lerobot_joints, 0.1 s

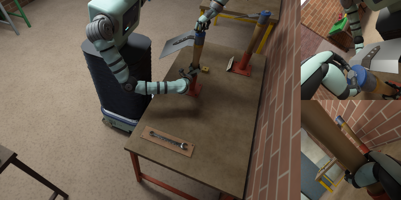R joints 36 15 -24 72 132 -64 16, 496 34 845, -47 88 0, 88 47 0, 0, tips 13 39 102, 18 48 103, 3 38 103. L joints 99 32 -51 63 157 -118 -24, 516 -1 1081, 1 0 -100, 54 84 0, 8, tips 14 -25 90, 15 -54 92, 6 -38 53. Torso joints 206. Base. Camera 674 -906 1657, -28 56 -78, 91 42 -3
{"right_j1.pos": 36.1, "right_j2.pos": 15.1, "right_j3.pos": -23.6, "right_j4.pos": 71.5, "right_j5.pos": 131.5, "right_j6.pos": -63.7, "right_j7.pos": 16.1, "right_grip.pos": 0, "right_thumb_x.pos": 12.9, "right_thumb_y.pos": 38.7, "right_thumb_z.pos": 101.8, "right_index_x.pos": 17.6, "right_index_y.pos": 47.5, "right_index_z.pos": 102.6, "right_middle_x.pos": 3.1, "right_middle_y.pos": 37.9, "right_middle_z.pos": 103.4, "left_j1.pos": 98.7, "left_j2.pos": 31.6, "left_j3.pos": -51.0, "left_j4.pos": 63.4, "left_j5.pos": 156.8, "left_j6.pos": -118.2, "left_j7.pos": -23.5, "left_grip.pos": 10, "left_thumb_x.pos": 14.4, "left_thumb_y.pos": -25.1, "left_thumb_z.pos": 90.0, "left_index_x.pos": 14.6, "left_index_y.pos": -53.9, "left_index_z.pos": 91.9, "left_middle_x.pos": 5.6, "left_middle_y.pos": -37.5, "left_middle_z.pos": 53.3, "t1.pos": 206.3, "forward.pos": 0.0, "left.pos": 0.0, "turn_left.pos": 0.0}

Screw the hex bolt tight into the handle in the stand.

{"right_j1.pos": 36.1, "right_j2.pos": 15.2, "right_j3.pos": -23.6, "right_j4.pos": 71.7, "right_j5.pos": 131.4, "right_j6.pos": -63.5, "right_j7.pos": 16.2, "right_grip.pos": 0, "right_thumb_x.pos": 12.0, "right_thumb_y.pos": 47.7, "right_thumb_z.pos": 98.5, "right_index_x.pos": 17.8, "right_index_y.pos": 43.2, "right_index_z.pos": 101.6, "right_middle_x.pos": 3.4, "right_middle_y.pos": 36.1, "right_middle_z.pos": 102.6, "left_j1.pos": 96.2, "left_j2.pos": 37.4, "left_j3.pos": -51.0, "left_j4.pos": 74.7, "left_j5.pos": 144.5, "left_j6.pos": -103.0, "left_j7.pos": -11.3, "left_grip.pos": 14, "left_thumb_x.pos": 14.4, "left_thumb_y.pos": -22.1, "left_thumb_z.pos": 90.0, "left_index_x.pos": 14.7, "left_index_y.pos": -55.1, "left_index_z.pos": 91.8, "left_middle_x.pos": 5.7, "left_middle_y.pos": -37.6, "left_middle_z.pos": 53.3, "t1.pos": 206.3, "forward.pos": 0.0, "left.pos": 0.0, "turn_left.pos": 0.0}
